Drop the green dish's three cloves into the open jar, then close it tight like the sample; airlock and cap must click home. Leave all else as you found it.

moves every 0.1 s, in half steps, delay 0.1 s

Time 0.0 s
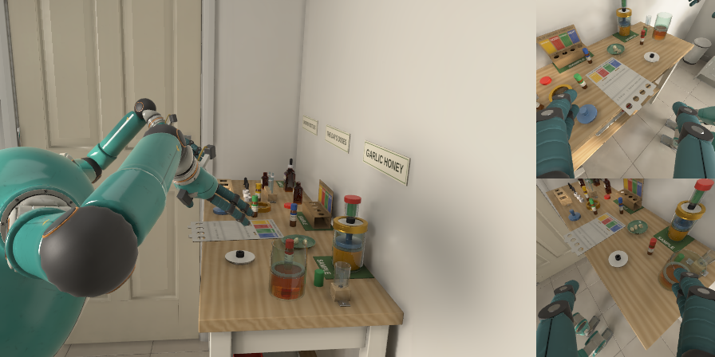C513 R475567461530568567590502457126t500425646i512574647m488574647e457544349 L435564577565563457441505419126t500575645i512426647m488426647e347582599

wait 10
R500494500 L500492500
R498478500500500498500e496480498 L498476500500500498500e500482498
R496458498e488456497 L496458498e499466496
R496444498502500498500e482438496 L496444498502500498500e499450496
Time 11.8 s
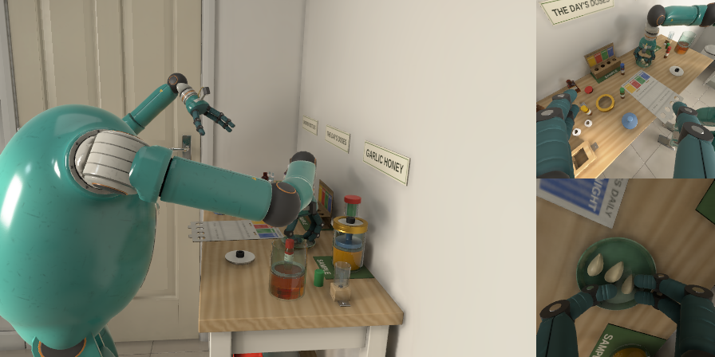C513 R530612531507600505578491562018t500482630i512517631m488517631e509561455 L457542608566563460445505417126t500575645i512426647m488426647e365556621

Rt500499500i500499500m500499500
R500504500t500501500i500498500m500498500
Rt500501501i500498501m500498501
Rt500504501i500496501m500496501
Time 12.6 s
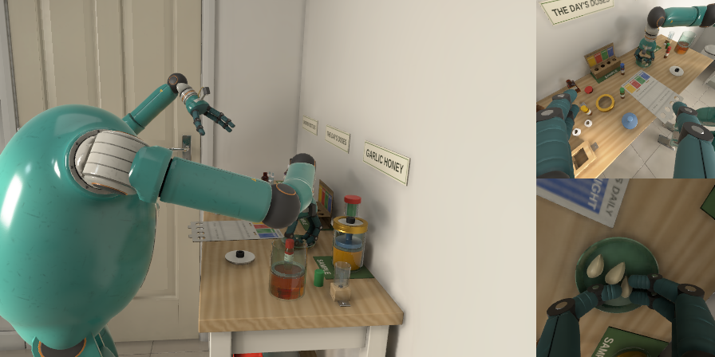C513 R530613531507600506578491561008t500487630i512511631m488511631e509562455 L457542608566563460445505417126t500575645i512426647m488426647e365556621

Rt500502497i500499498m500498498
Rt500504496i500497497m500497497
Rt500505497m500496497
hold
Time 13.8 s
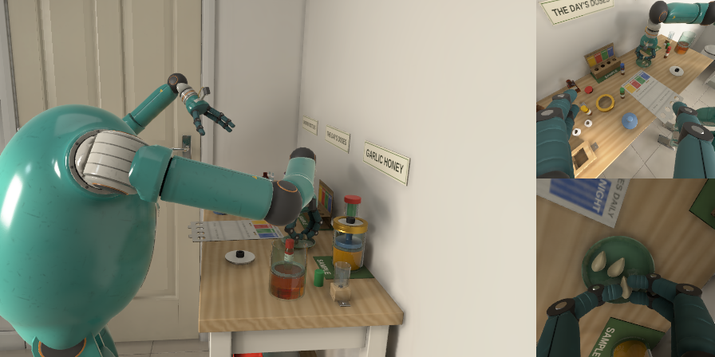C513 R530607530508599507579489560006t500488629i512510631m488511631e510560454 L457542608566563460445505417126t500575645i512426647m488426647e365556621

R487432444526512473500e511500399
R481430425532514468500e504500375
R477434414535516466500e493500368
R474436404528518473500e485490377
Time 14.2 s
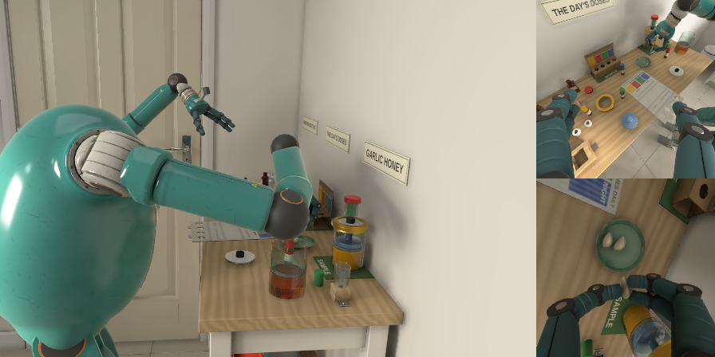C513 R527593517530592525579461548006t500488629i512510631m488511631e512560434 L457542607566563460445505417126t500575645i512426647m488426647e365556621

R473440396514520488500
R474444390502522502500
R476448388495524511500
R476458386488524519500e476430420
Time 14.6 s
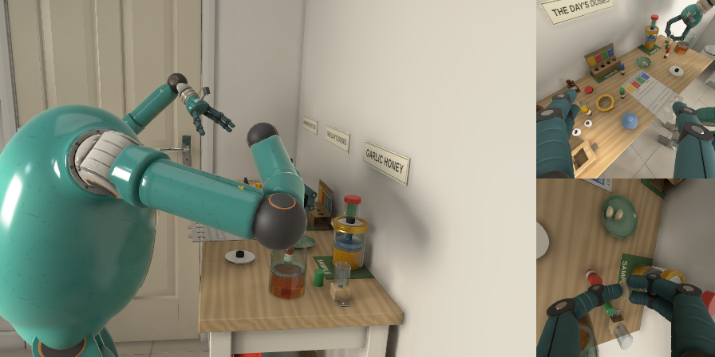C513 R522580494541587527582451531006t500488629i512510631m488511631e508555410 L457542608566563460445505417126t500575645i512426647m488426647e365556621

R475466382482524528500i500496497m500494496e470422422
R476484384482520530500e458438420
R479510393487516525500
R484526421494512515500
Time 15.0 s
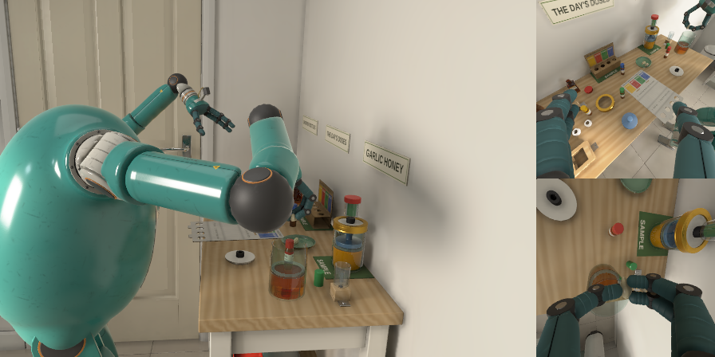C513 R517575468529595511593469521006t500488629i512510631m488511631e501541392 L457542608566563460445505417126t500575645i512426647m488426647e365556621

R491536461
R497530490500502502500
hold
hold
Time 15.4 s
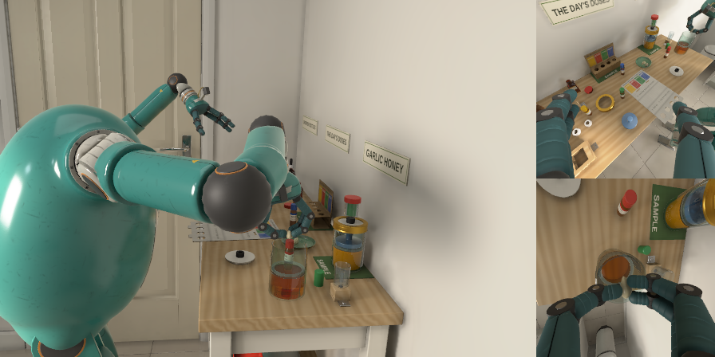C513 R515581460525597508595474517006t500488629i512510630m488511631e493537382 L457542608566563460445505417126t500575645i512426647m488426647e365556621

hold
Rt500504498
Rt500502499i500498499m500497498
Rt500499500i500501500m500501500
Rt500498500i500502500m500502500
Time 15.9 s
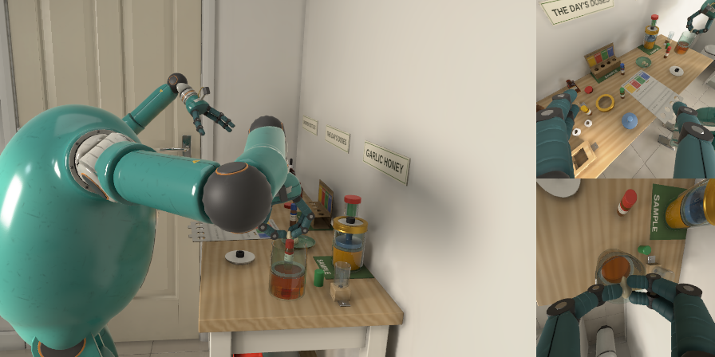C513 R515581460525597508595474517006t500487629i512510630m488511631e493537382 L457542607566563460445505417126t500575645i512426647m488426647e365556621

Rt500497500i500504500m500503500
Rt500494500i500508500m500507500
hold
hold
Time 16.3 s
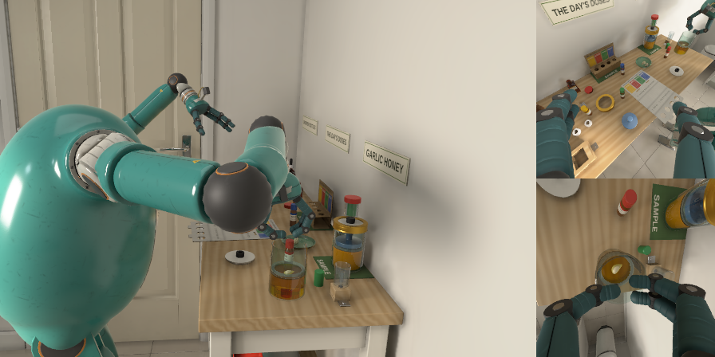C513 R515581460525597508595474517013t500484629i512514630m488514631e493537382 L457542608566563460445505417126t500575645i512426647m488426647e365556621

hold
hold
hold
R501494504
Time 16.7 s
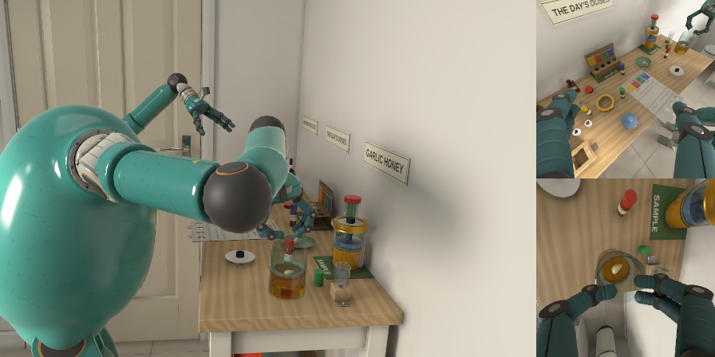C513 R515581460525597508595474517021t500481629i512518631m488519631e493537382 L457542608566563460445505417126t500575645i512426647m488426647e365556621

R500486512500502502500
R503486539502508500500t500499500i500501500
R509492574508516499500
R513498600517524496500
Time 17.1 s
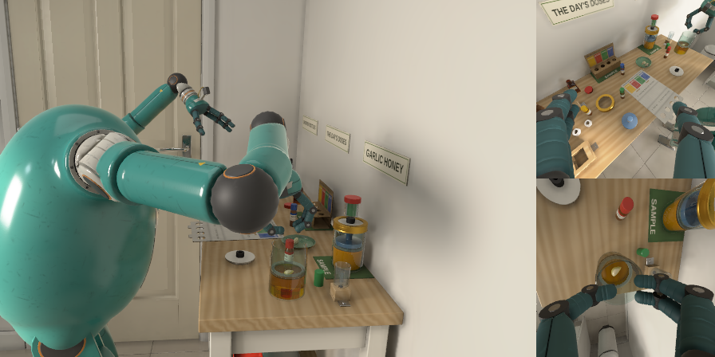C513 R516579464525597508596474514021t500480629i512518631m488519631e497539387 L457542607566563460445505417126t500575645i512426647m488426647e365556621

R516504611523530493500
R516508615527534493500e539534590
R515512617530536500500e532518585
R518516615525538511500e528518594
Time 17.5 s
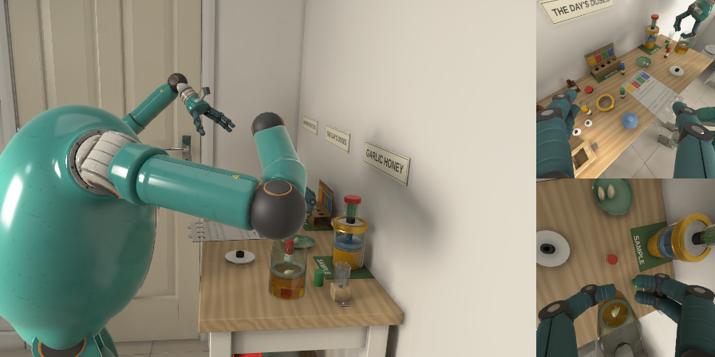C513 R519580488531594517595471490022t500480629i512519631m488519631e508549407 L457542608566563460445505417126t500575645i512426647m488426647e365556621

R518526613515538524500
R518528609504536533500
R518532599491530541500e509498622
R515544587482526544500e501486617
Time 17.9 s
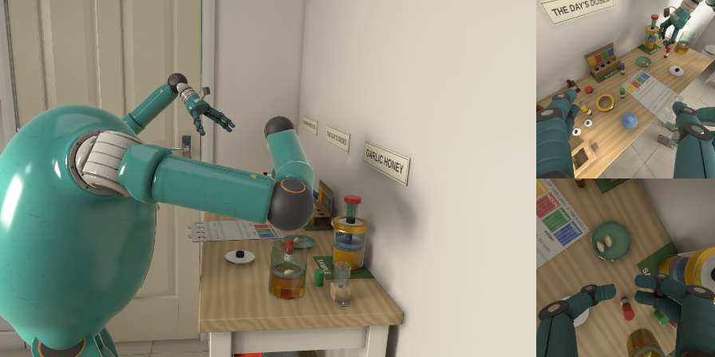C513 R522584512521596520591488460022t500480629i512519631m488519631e513553430 L457542608566563460445505417126t500575645i512426647m488426647e365556621

R515556572481522540500
R512560550486516529500
R507548523494510513500
R503530504
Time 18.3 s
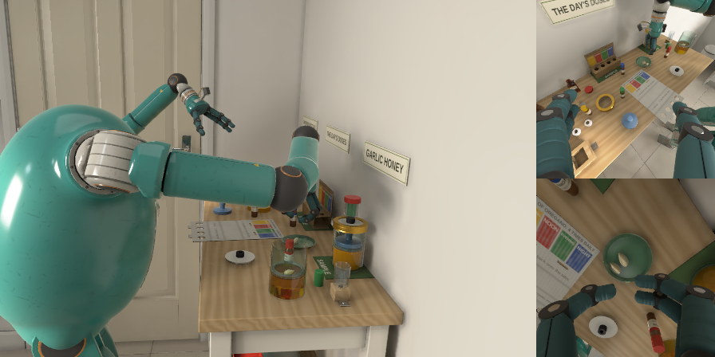C513 R524595528494600505584508446022t500480629i512519631m488519631e512552454 L457543608566563460445505417126t500575645i512426647m488426647e365556621

R500512498500502500500
hold
hold
hold
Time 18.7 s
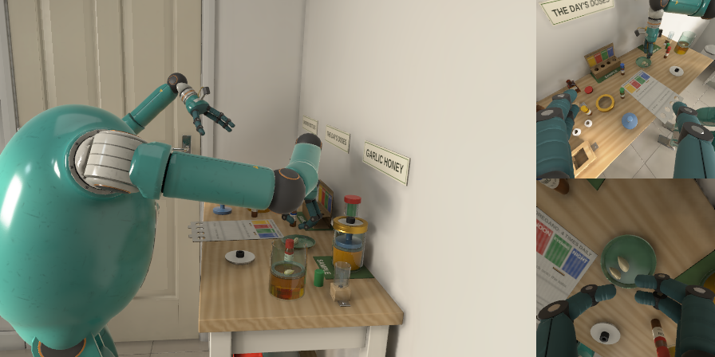C513 R525599529493600504582509444022t500480629i512519631m488519631e511554455 L457542607566563460445505417126t500575645i512426647m488426647e365556621

hold
hold
R501516506500502500500
R502534514500504500500
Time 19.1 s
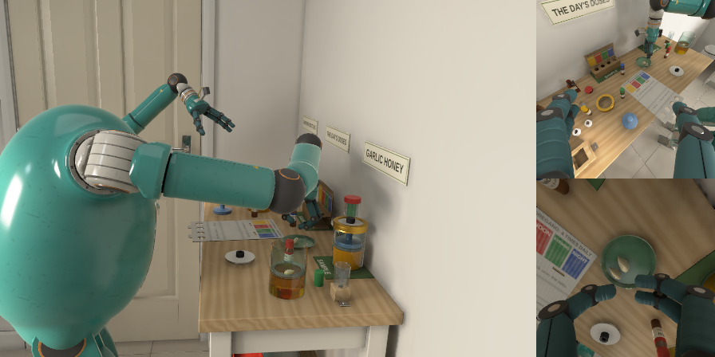C513 R525599529493600504582509444022t500480629i512519631m488519631e511554455 L457542607566563460445505417126t500575645i512426647m488426647e365556621

R502550518500504500500
R502554518502506500500
R500546512
R501534504t500504501i500496500m500496500
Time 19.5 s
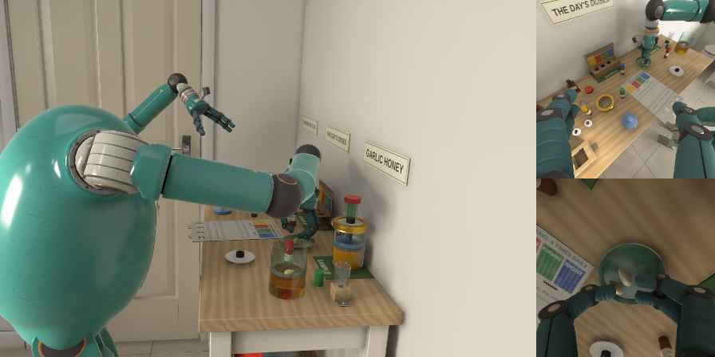C513 R525609532492600505580509441022t500480629i512519631m488519631e509558458 L457542608566563460445505417126t500575645i512426647m488426647e365556621

R500520500t500505501i500495500m500495500
R500508500t500505500i500495500
R500502500t500501499i500499499m500499499
Rt500503498i500498499m500497499
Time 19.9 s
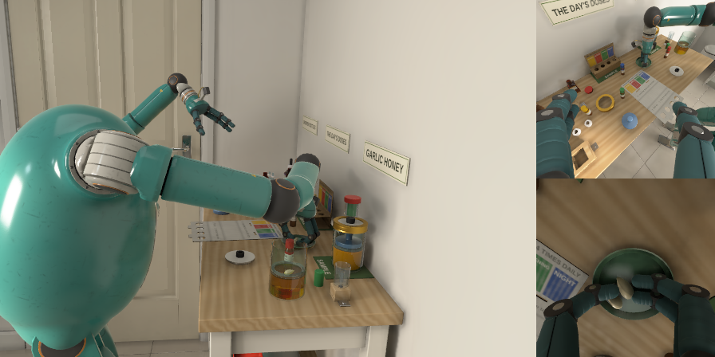C513 R525613533493600506580509441014t500484630i512515631m488515631e509560458 L457542607566563460445505417126t500575645i512426647m488426647e365556621

Rt500505497i500496498m500496498
hold
Rt500503499m500496499
hold
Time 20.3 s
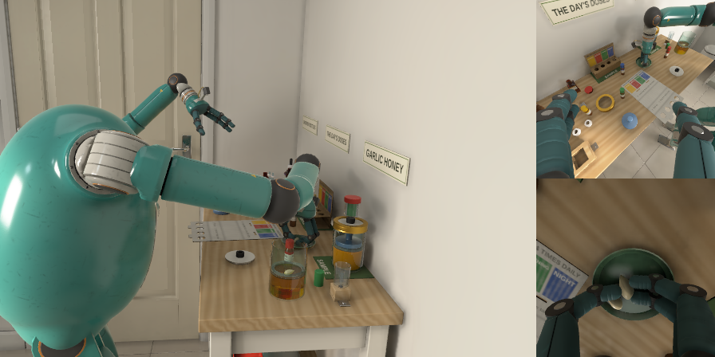C513 R525614533493600506580509441009t500487628i512512629m488513630e509560458 L457542608566563460445505417126t500575645i512426647m488426647e365556621

Rt500502500i500499500
hold
hold
Ri500498499m500496498
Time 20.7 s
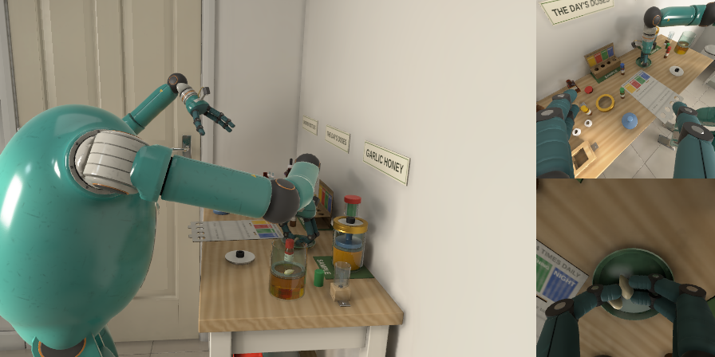C513 R525613533493600506580509441009t500487628i512512629m488513630e509560458 L457542608566563460445505417126t500575645i512426647m488426647e365556621

hold
hold
hold
hold
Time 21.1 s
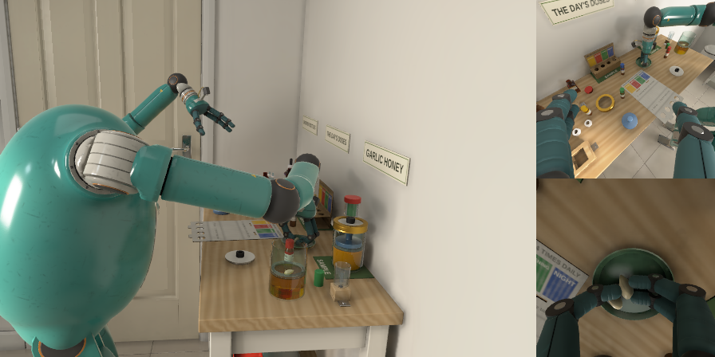C513 R525613533493600506580509441009t500487628i512512629m488513630e509560458 L457542608566563460445505417126t500575645i512426647m488426647e365556621

hold
hold
R500492500
R500482500
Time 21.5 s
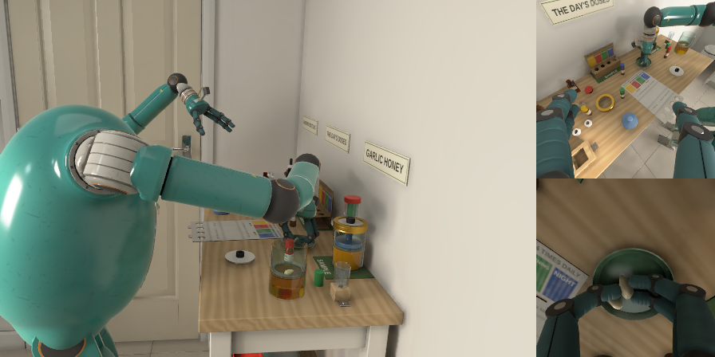C513 R525613533493600506580509441009t500487628i512512629m488513630e509560458 L457542608566563460445505417126t500575645i512426647m488426647e365556621

R500468498501502496500
R497456490505504493500
R493444473512506481500
R492438455520510468500
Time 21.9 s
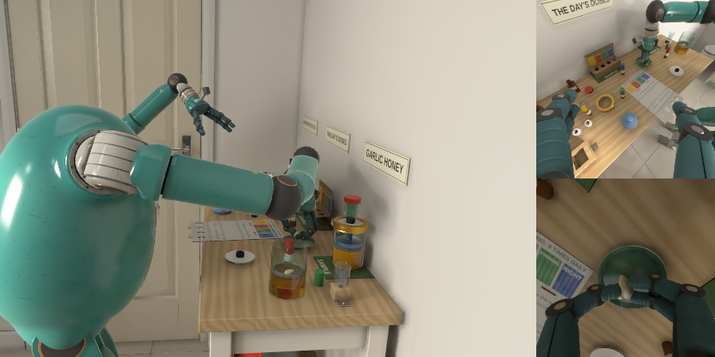C513 R525607532496600507579508440009t500487629i512512629m488513630e510558456 L457542608566563460445505417126t500575645i512426647m488426647e365556621

R489440442527514461500e510498390
R484446432532514458500e501504383
R482444421529516461500t500504498i500497499m500495497
R481442409524518469500m500494497
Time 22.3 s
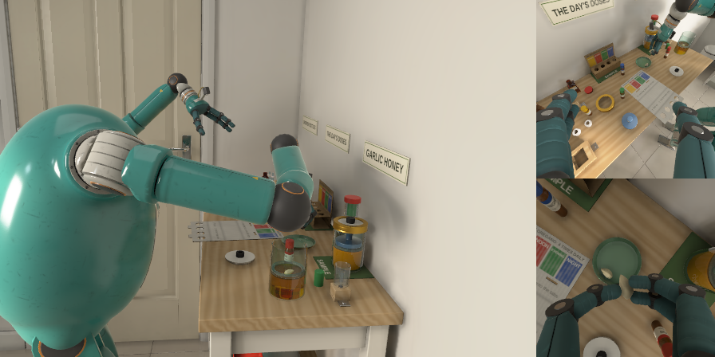C513 R524594520525594525574499433009t500487629i512512629m488513630e512557433 L457542607566563460445505417126t500575645i512426647m488426647e365556621

R482444401514520484500
R483448395502522500500
R483454393493522511500
R484460391488522517500
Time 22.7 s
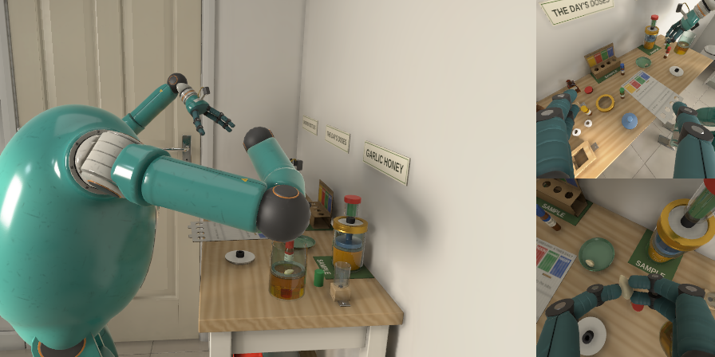C513 R521582499542586530562497422009t500487629i512511630m488513630e509551410 L457542607566563460445505417126t500575645i512426647m488426647e365556621

R486466387483522524500
R486476385480520530500
R487498394485518526500
R488520406490514519500
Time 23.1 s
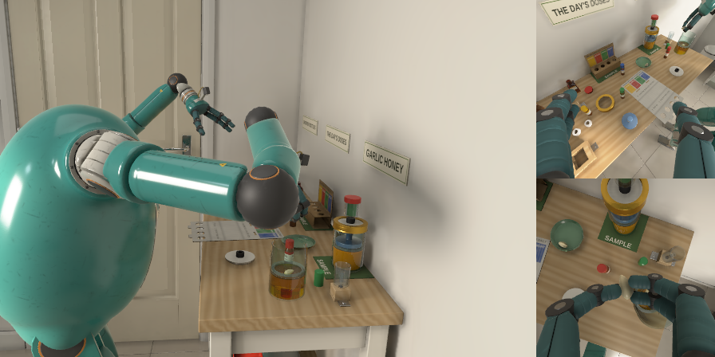C513 R517575474532594514549496413009t500487629i512511630m488513630e502539394 L457542608566563460445505417126t500575645i512426647m488426647e365556621

R490532438495508509500t500503499i500498499m500495498
R495534473498504502500
R501524494
hold
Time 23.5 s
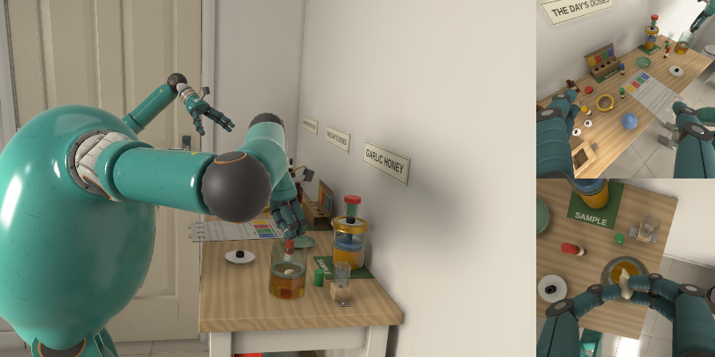C513 R515581460525597508543496410009t500486629i512511630m488513631e492534382 L457542607566563460445505417126t500575645i512426647m488426647e365556621

hold
hold
Rt500502499m500496498
R500500500t500501500i500499500m500498499
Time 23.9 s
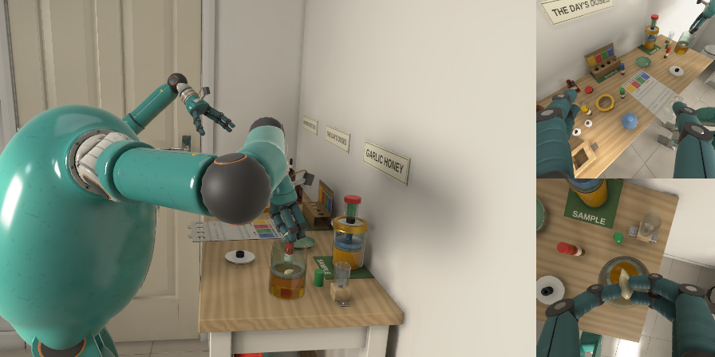C513 R515582460525597507543496410009t500486629i512511630m488513631e492534382 L457542607566563460445505417126t500575645i512426647m488426647e365556621

Rt500499500i500501500m500501500
Rt500498500i500502500m500502500
Rt500497500i500504500m500504500
Rt500494500i500507500m500506500
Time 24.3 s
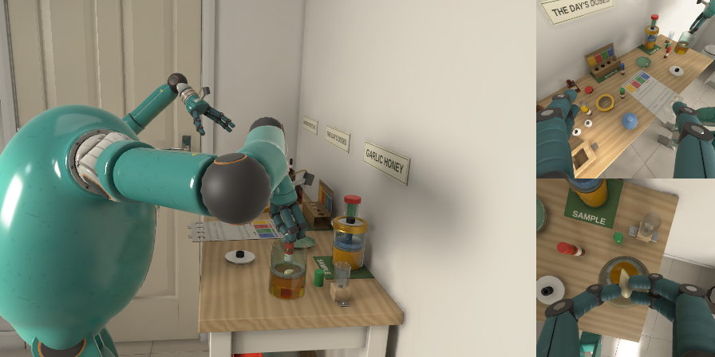C513 R515582460525597507543496410010t500486629i512512630m488513631e492534382 L457542608566563460445505417126t500575645i512426647m488426647e365556621

hold
Ri500504501
hold
hold
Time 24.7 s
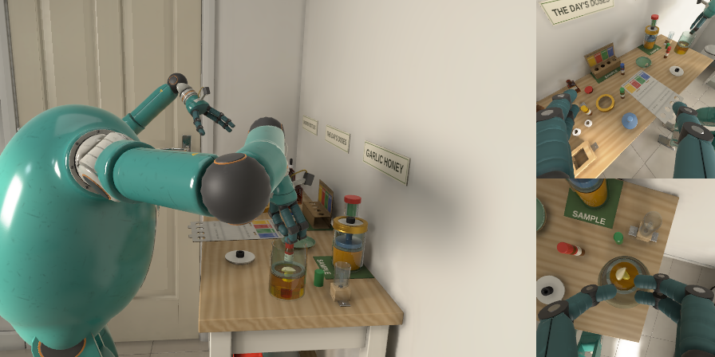C513 R515582460525597507543496410022t500480629i512518630m488519631e492534382 L457542608566563460445505417126t500575645i512426647m488426647e365556621

Ri500501500
R501492508500498502500
R501484520500496502500t500501500i500499500m500499500
R508486551498484498500
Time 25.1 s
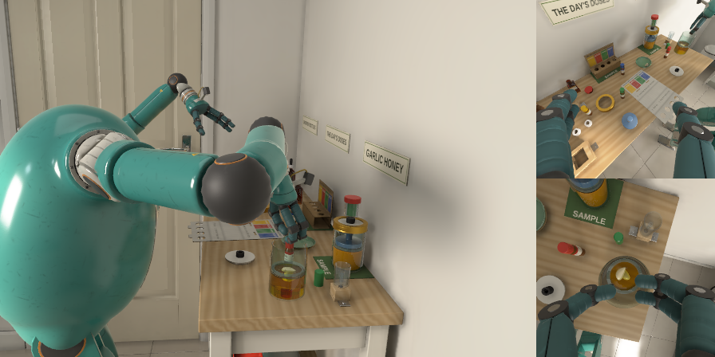C513 R515581460524597508544496410023t500479629i512519631m488519631e493534382 L457542607566563460445505417126t500575645i512426647m488426647e365556621

R515492589497468494500
R518500611498454488500
R519506617501446480500
R519510617499440480500
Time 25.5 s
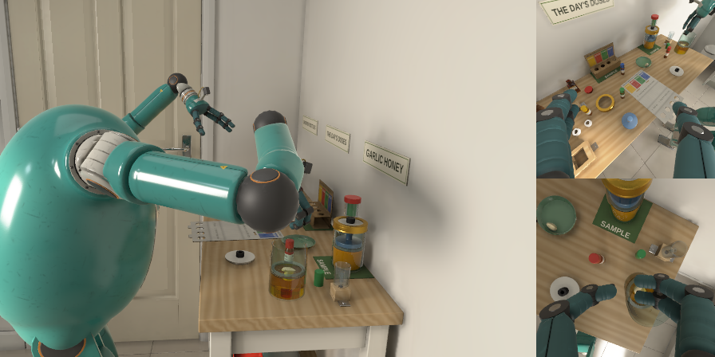C513 R518579477527596512562492422021t500480629i512518631m488518631e504543398 L457542608566563460445505417126t500575645i512426647m488426647e365556621

R520514615494436485500
R522518614488438498500
R523522608482442512500
R520526595477448523500
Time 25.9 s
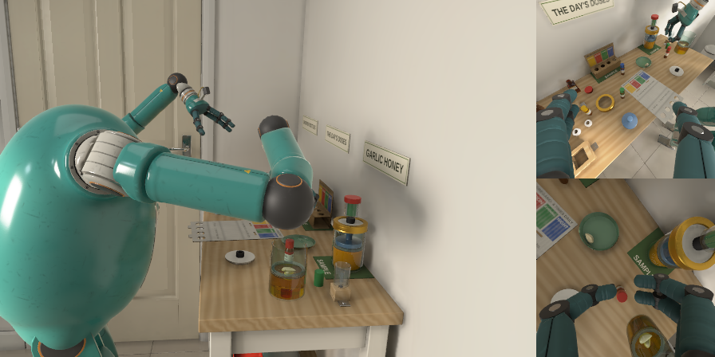C513 R522582503527594520589483458021t500480629i512518631m488518631e512548420 L457542607566563460445505417126t500575645i512426647m488426647e365556621

R518530583474454533500e507480618
R517538571475462537500e500478613
R517546561480468534500
R512556546484474528500
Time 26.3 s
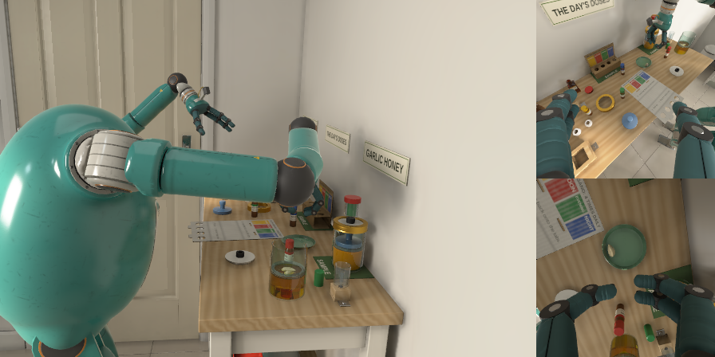C513 R526588522499600507600501493021t500480629i512518631m488518631e514545445 L457542608566563460445505417126t500575645i512426647m488426647e365556621

R509546527494484517500
R505534509499492506500
R502518498
hold
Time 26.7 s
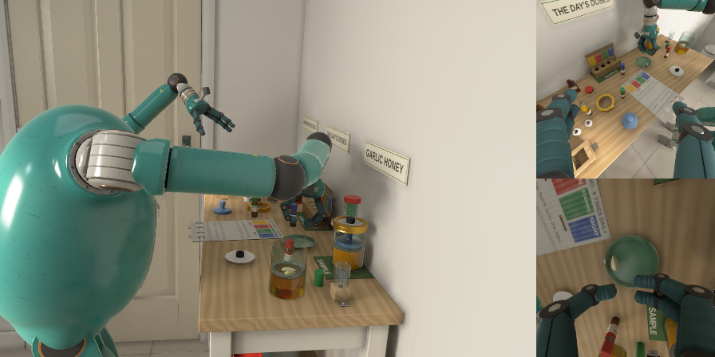C513 R527599528484599498598516507021t500480629i512518631m488518631e511548459 L457542608566563460445505417126t500575645i512426647m488426647e365556621

hold
hold
hold
hold
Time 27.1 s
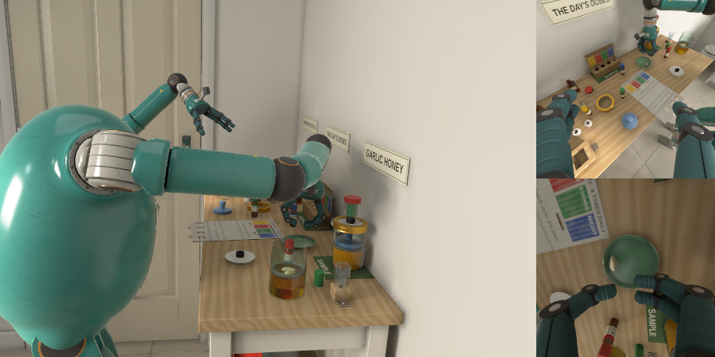C513 R527599528484599499599516507021t500480629i512518631m488518631e511549459 L457542608566563460445505417126t500575645i512426647m488426647e365556621

hold
R494508503500502500500i500501500m500501500
R485516508500504500500
R474530513500508500500
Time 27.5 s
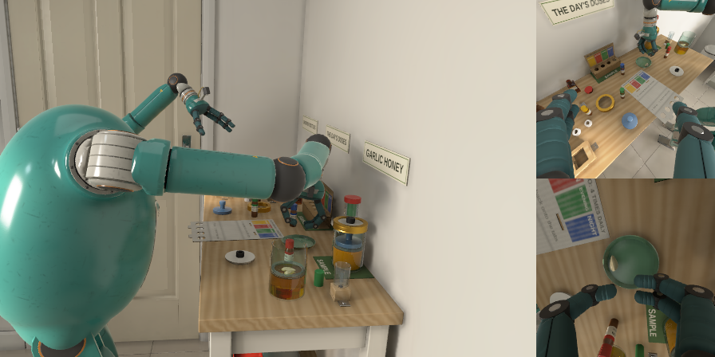C513 R526600528485599499599515506021t500480629i512518631m488518631e511549459 L457542608566563460445505417126t500575645i512426647m488426647e365556621

R468538516500510500500
R472540513
R485534508500504500500
R494528503
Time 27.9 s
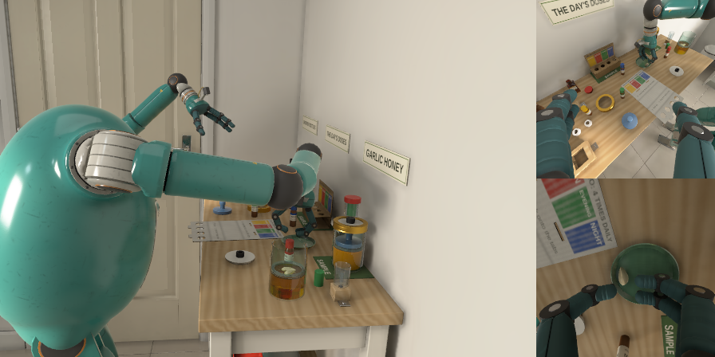C513 R521607531485599500599515501022t500480629i512519631m488519631e510553459 L457542608566563460445505417126t500575645i512426647m488426647e365556621

R500522502t500503500i500497500m500496500
R508516501t500502499i500498499m500498499
R516512500t500503500i500497500m500497500
R514508500t500500499i500499500m500499500
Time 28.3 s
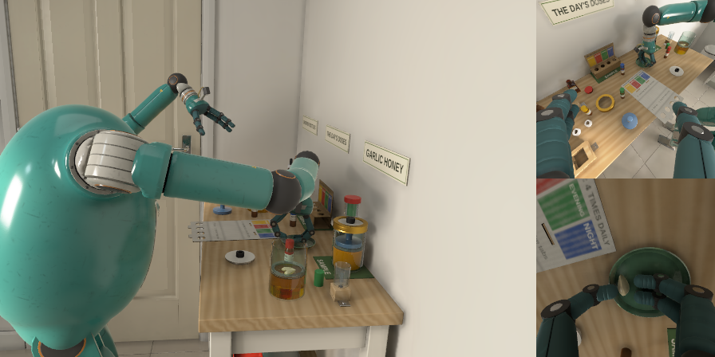C513 R520612532484599500599516500018t500482629i512517630m488517631e509556460 L457542607566563460445505417126t500575645i512426647m488426647e365556621

Rt500502499i500498499m500498499
Rt500499501i500499500m500499500
Rt500501500i500498499m500498499
Rt500503499i500497499m500497499
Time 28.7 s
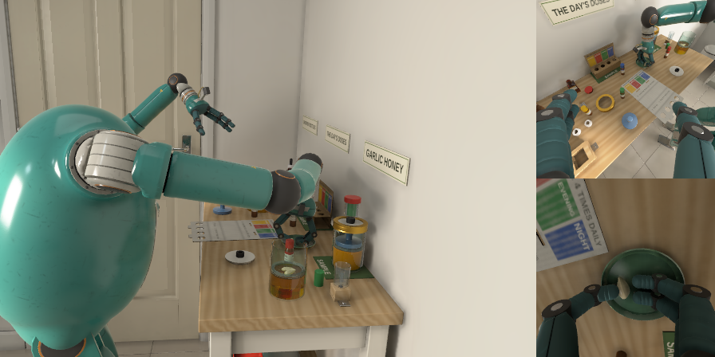C513 R522613532484599500599516500015t500483628i512516630m488516630e509556460 L457542608566563460445505417126t500575645i512426647m488426647e365556621

Rt500504501i500496501m500495501
Rt500504501i500496501m500496501
Rt500503501i500496501m500496501
Rt500498500i500495500m500500499
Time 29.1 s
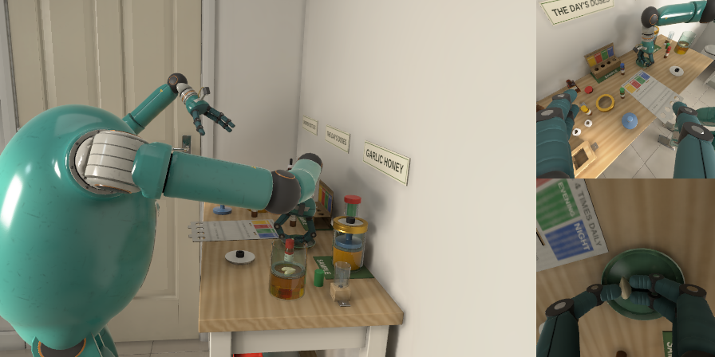C513 R522613532484599500599516500009t500486629i512512630m488512631e509556460 L457542608566563460445505417126t500575645i512426647m488426647e365556621

R500502500i500495500m500500499
Ri500495500
Rt500502499i500500499m500499499
Rt500505499i500499499m500497499
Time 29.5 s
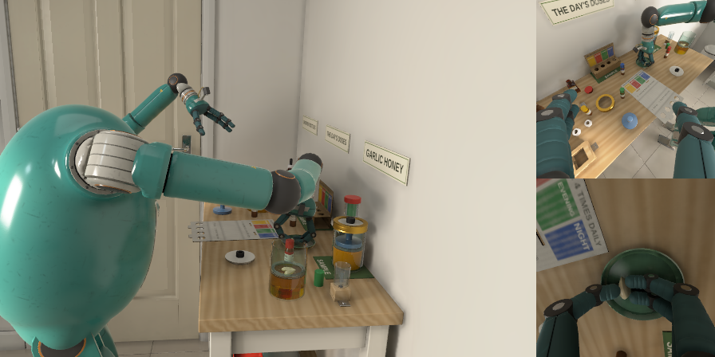C513 R522613532484599500599516500008t500485629i512507631m488512630e509556460 L457542608566563460445505417126t500575645i512426647m488426647e365556621

Rt500504499i500500499
hold
Rt500503498i500498498m500496498
Rt500504498
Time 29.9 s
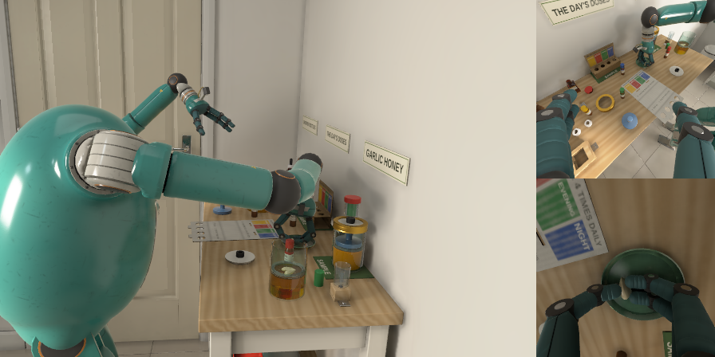C513 R522613532484599500599516500006t500486629i512507630m488512631e509556460 L457542608566563460445505417126t500575645i512426647m488426647e365556621

hold
Ri500498499
Rm500495498
hold
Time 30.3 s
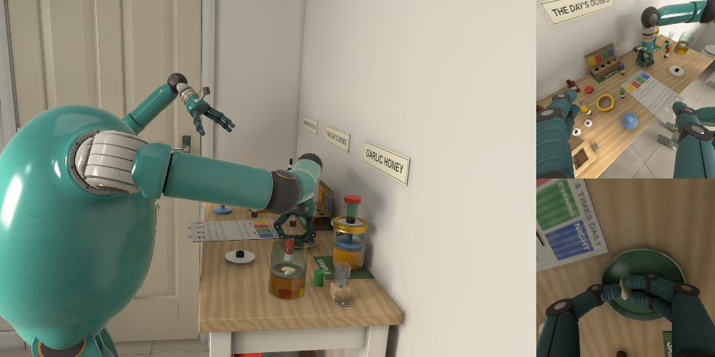C513 R522613532484599500599516500006t500486629i512507630m488512631e509556460 L457542608566563460445505417126t500575645i512426647m488426647e365556621

hold
hold
Rt500505497m500495497
hold
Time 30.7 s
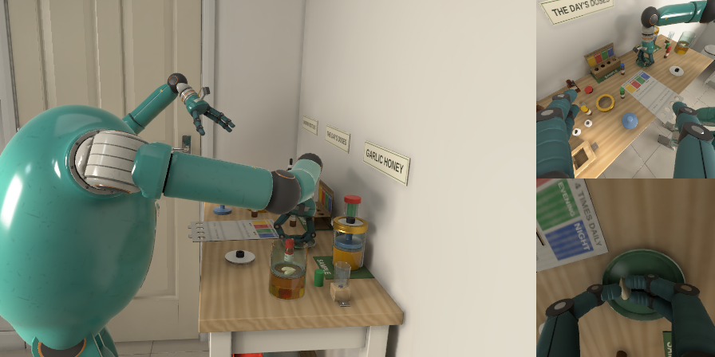C513 R522613532484599500599516500006t500486629i512507630m488511631e509556460 L457542608566563460445505417126t500575645i512426647m488426647e365556621

hold
hold
Rm500494497
hold
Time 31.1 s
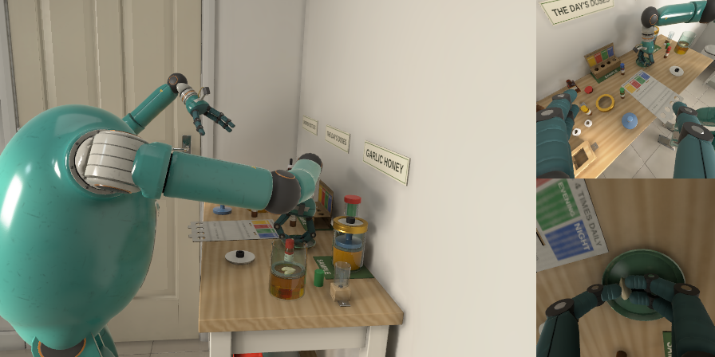C513 R522613532484599500599516500006t500486629i512507630m488512631e509556460 L457542608566563460445505417126t500575645i512426647m488426647e365556621

hold
hold
hold
Rt500506497
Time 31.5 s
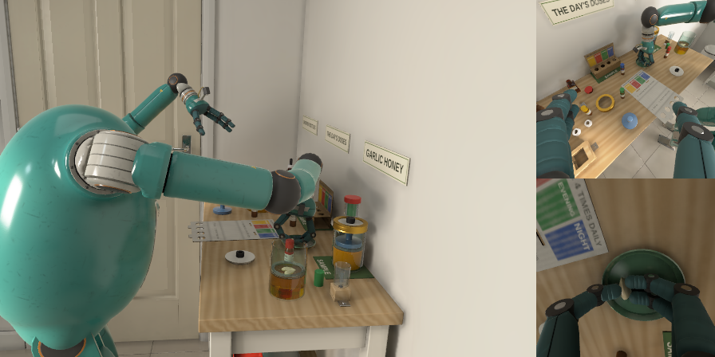C513 R522613532484599500599516500006t500486629i512507630m488511631e509556460 L457542608566563460445505417126t500575645i512426647m488426647e365556621

hold
hold
R500492500 L502514498501500504500t500492500i500508500m500508500
R500480498 L505530495507500511500t500488500i500512500m500512500
